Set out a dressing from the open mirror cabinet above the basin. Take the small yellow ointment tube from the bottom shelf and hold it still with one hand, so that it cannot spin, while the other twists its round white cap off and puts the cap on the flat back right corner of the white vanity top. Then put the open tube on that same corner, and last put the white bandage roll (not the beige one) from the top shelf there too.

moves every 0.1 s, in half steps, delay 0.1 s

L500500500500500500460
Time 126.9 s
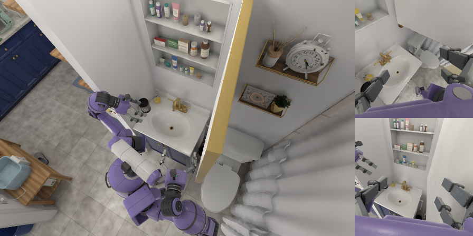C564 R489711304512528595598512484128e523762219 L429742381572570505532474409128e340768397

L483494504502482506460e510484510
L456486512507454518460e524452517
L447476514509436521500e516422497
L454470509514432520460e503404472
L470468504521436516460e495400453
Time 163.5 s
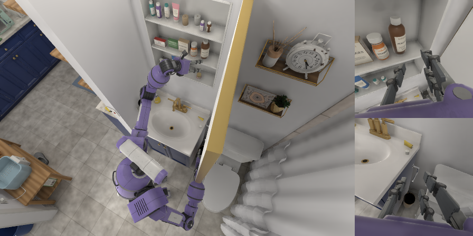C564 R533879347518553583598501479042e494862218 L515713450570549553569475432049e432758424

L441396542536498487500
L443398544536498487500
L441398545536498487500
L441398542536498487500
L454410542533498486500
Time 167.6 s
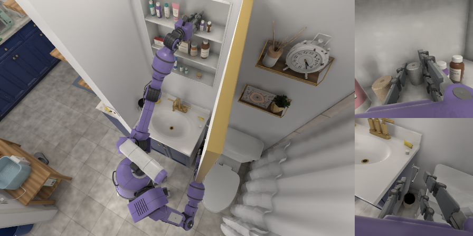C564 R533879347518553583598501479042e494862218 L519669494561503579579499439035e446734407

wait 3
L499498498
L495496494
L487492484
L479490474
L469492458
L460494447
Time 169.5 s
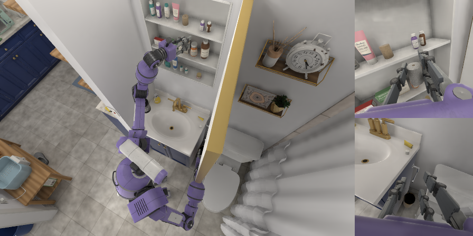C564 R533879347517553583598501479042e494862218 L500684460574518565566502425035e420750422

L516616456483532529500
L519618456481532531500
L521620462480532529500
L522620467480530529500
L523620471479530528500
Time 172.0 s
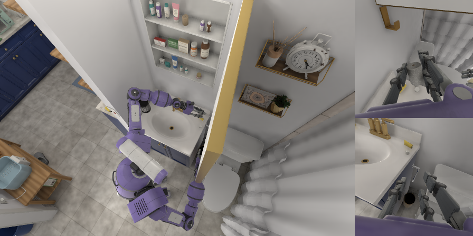C564 R533879347518553583598501479042e494862218 L532838422587549490500479402035e404769428

L497530490503494495500e516496500
L495532494505492496500e514502501
L495532494505492496500e513506503
L490546498507486492500
L485566497513476487500
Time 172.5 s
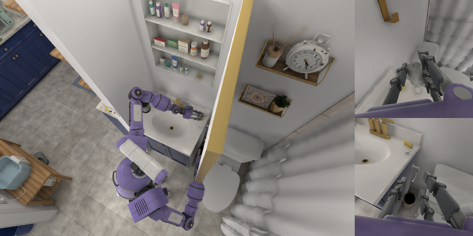C564 R533879347518553583598501479042e494862218 L531846419590544498507482402035e409770429

L477578503517468483500
L473572511519464482500
L473564517520466484500
L469560520519468485500
L473558517516472487500e559566496
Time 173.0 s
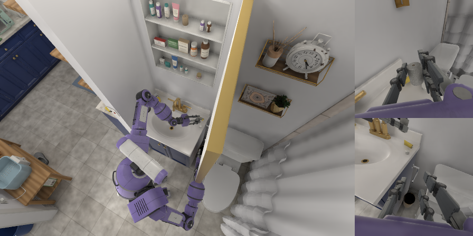C564 R533879347518553583598501479042e494862218 L525864421591529528531494405035e421781430

L482558512512480490500e552562494
L491558508508488494500e541556493
L495558504e529548492
L498548501e522536492
L500540500
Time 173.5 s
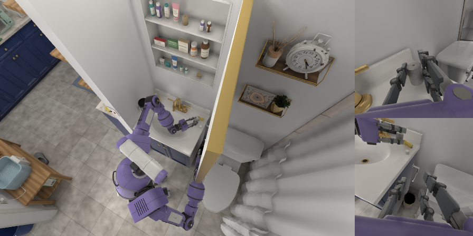C564 R533879347518553583598501479042e494862218 L521880424588519544545500411035e433798429

L500532497
L500518500
L500514500
L500508500
hold
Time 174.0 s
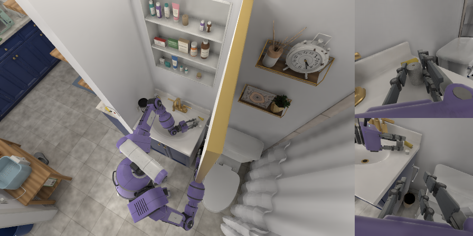C564 R533879347518553583598501479042e494862218 L521887424588519544545500411035e436803428

hold
L500500500500500500513
hold
hold
hold
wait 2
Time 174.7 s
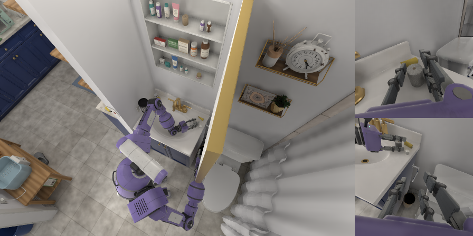C564 R533879347518553583598501479042e494862218 L521888424588519544545500411048e436804427

hold
L495498497
L487496493
L474492487
L466484484
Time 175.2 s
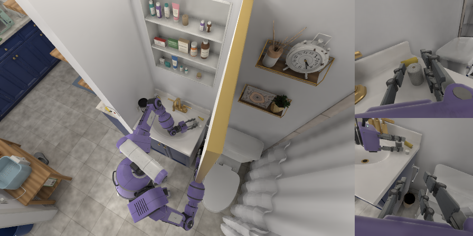C564 R533879347517553583598501479042e494862218 L518887422588519544545500411048e434803428

L458470480500504500500
L456454477500508500500
L456436477500512500500
L460422479500516500500e438426509
L465420482500518500500
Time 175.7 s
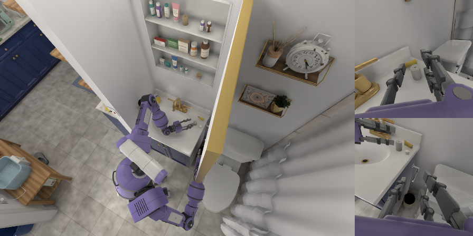C564 R533879347517553583598501479042e494862218 L507875417590520538539500408048e425795430

L471430483499516498500
L480450488500510497500
L489468493502506499500
L496486498500504500500
L500496500
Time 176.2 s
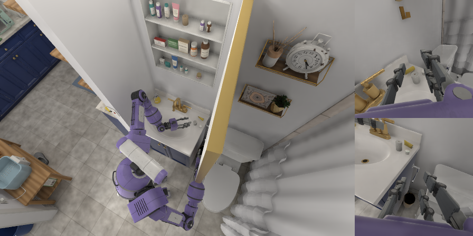C564 R533879347517553583598501479042e494862218 L501860413594519529530500404048e410780430

hold
hold
hold
hold
hold
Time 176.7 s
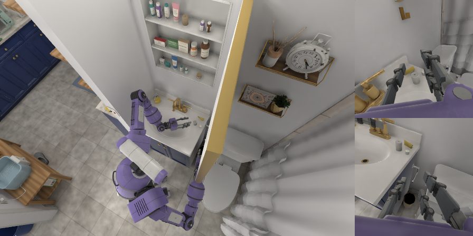C564 R533879347518553583598501479042e494862218 L501860413594519528529500404048e409779430

hold
hold
hold
hold
hold
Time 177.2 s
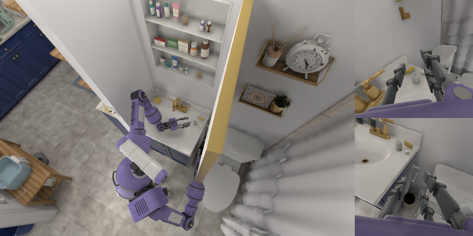C564 R533879347518553583598501479042e494862218 L501860413594519528529500404048e409779430

done
